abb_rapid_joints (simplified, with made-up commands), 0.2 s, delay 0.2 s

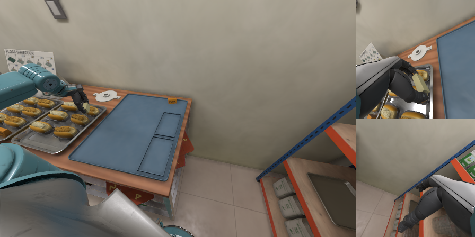R joints 77 57 -31 122 67 -107 45, 482 -299 271, 0 0 -100, 100 0 0, 96, tips 15 -12 123, 21 106 124, 4 106 125. L joints 101 116 -92 105 62 -62 49, 314 682 124, 0 0 -100, -59 -80 0, 53, tips 15 -12 125, 21 -79 125, 4 -79 126. Torso joints 252. Base. Head 32 44. Camera 160 43 490, 61 38 -69, 52 -85 0
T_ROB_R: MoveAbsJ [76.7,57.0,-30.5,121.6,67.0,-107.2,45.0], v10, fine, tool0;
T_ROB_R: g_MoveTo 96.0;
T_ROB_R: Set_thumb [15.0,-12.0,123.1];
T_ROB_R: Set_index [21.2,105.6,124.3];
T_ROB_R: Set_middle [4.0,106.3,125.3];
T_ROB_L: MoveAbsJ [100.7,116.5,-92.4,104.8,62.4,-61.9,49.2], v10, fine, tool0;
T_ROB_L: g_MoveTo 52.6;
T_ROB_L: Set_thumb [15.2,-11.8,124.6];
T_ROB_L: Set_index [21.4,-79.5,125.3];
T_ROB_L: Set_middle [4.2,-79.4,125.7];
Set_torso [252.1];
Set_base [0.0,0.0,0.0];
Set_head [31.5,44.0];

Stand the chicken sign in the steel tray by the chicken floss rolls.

T_ROB_R: MoveAbsJ [75.8,57.2,-30.7,121.7,66.6,-106.6,44.9], v20, fine, tool0;
T_ROB_L: MoveAbsJ [101.3,121.9,-93.4,100.8,58.6,-65.4,56.7], v300, fine, tool0;
T_ROB_L: g_MoveTo 37.7;
T_ROB_L: Set_thumb [15.1,-17.4,124.4];
T_ROB_L: Set_index [21.3,-76.6,125.5];
T_ROB_L: Set_middle [4.2,-76.8,125.4];
Set_torso [256.3];
Set_base [-0.2,0.2,0.0];
Set_head [31.4,44.0];
